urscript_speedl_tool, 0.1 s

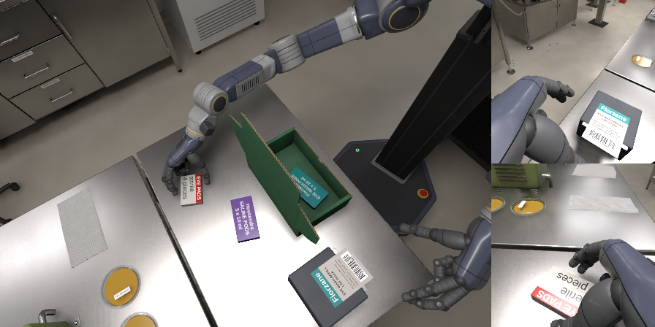R -223 691 293, 12 81 -57, -96 -6 -28, 73, tips 15 3 125, 24 92 125, 6 91 125, -10 40 66, -21 39 59. L 228 546 69, -66 74 10, 16 0 99, 96, tips 15 12 123, 24 -105 124, 6 -106 125, -10 -40 66, -22 -39 59. Base. Camera 1617, -10 89 45, 99 11 0

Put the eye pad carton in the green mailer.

speedl(in_tool([-0.005, 0.008, 0.030, 0.00, 0.00, 0.00]), a=5) # right
rq_move(56) # right
set_thumb([0.000, 0.000, 0.000]) # right
set_index([0.000, 0.000, 0.000]) # right
set_middle([0.000, 0.000, 0.000]) # right
set_ring([0.000, 0.000, 0.000]) # right
set_little([0.000, 0.000, 0.000]) # right
speedl(in_tool([0.000, 0.000, 0.000, 0.00, 0.00, 0.00]), a=5) # left
rq_move(0) # left
set_thumb([0.000, 0.000, 0.000]) # left
set_index([0.000, 0.000, 0.000]) # left
set_middle([0.000, 0.000, 0.000]) # left
set_ring([0.000, 0.000, 0.000]) # left
set_little([0.000, 0.000, 0.000]) # left
set_base([0.000, 0.000, 0.00])
